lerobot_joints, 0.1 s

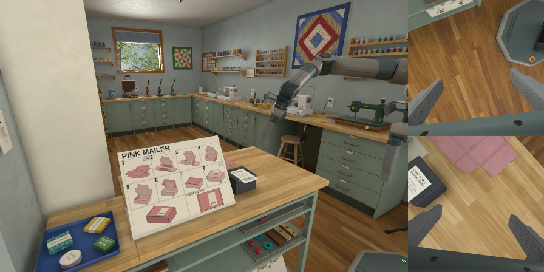R joints 100 23 -119 79 -98 60 75, 794 -183 207, 36 -9 -93, -24 -97 0, 128. L joints 99 51 -106 134 -93 79 17, 440 227 225, 0 0 -100, -91 -40 0, 128. Torso joints 818. Base. Camera 988 876 544, 11 -95 -30, -99 -11 -1
{"right_j1.pos": 100.0, "right_j2.pos": 23.3, "right_j3.pos": -118.6, "right_j4.pos": 79.0, "right_j5.pos": -98.2, "right_j6.pos": 60.1, "right_j7.pos": 74.7, "right_grip.pos": 100, "left_j1.pos": 98.7, "left_j2.pos": 50.8, "left_j3.pos": -106.3, "left_j4.pos": 134.2, "left_j5.pos": -92.7, "left_j6.pos": 79.4, "left_j7.pos": 16.7, "left_grip.pos": 100, "t1.pos": 818.0, "forward.pos": 0.0, "left.pos": 0.0, "turn_left.pos": 0.0}

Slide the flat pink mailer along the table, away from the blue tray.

{"right_j1.pos": 100.0, "right_j2.pos": 23.5, "right_j3.pos": -118.6, "right_j4.pos": 79.1, "right_j5.pos": -98.2, "right_j6.pos": 60.1, "right_j7.pos": 74.7, "right_grip.pos": 100, "left_j1.pos": 98.7, "left_j2.pos": 50.6, "left_j3.pos": -106.2, "left_j4.pos": 134.3, "left_j5.pos": -92.7, "left_j6.pos": 79.4, "left_j7.pos": 16.9, "left_grip.pos": 100, "t1.pos": 818.0, "forward.pos": 1.3, "left.pos": -5.5, "turn_left.pos": 0.3}
